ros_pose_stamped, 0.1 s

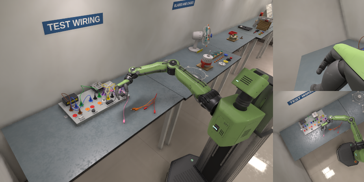R 512 -474 178, 22 79 -57, 97 -16 17, 15, tips 15 26 124, 15 68 125, 6 43 74, -10 40 66. Base. Camera 889 379 957, -39 -69 -61, -90 43 9
pose: {position: {x: 0.5117, y: -0.4744, z: 0.1782}, orientation: {x: -0.648, y: -0.604, z: -0.397, w: 0.240}}
gripper: {position: 0.0148}
thumb: {thumb_x: 0.0146, thumb_y: 0.0260, thumb_z: 0.1244}
index: {index_x: 0.0151, index_y: 0.0680, index_z: 0.1252}
middle: {middle_x: 0.0064, middle_y: 0.0435, middle_z: 0.0740}
ring: {ring_x: -0.0099, ring_y: 0.0398, ring_z: 0.0664}
base: {forward: 0.0000, left: 0.0000, turn_left: 0.000}

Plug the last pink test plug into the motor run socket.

pose: {position: {x: 0.5027, y: -0.4739, z: 0.1353}, orientation: {x: -0.664, y: -0.591, z: -0.378, w: 0.257}}
gripper: {position: 0.0150}
thumb: {thumb_x: 0.0139, thumb_y: 0.0251, thumb_z: 0.1244}
index: {index_x: 0.0147, index_y: 0.0677, index_z: 0.1250}
middle: {middle_x: 0.0063, middle_y: 0.0436, middle_z: 0.0743}
ring: {ring_x: -0.0099, ring_y: 0.0398, ring_z: 0.0665}
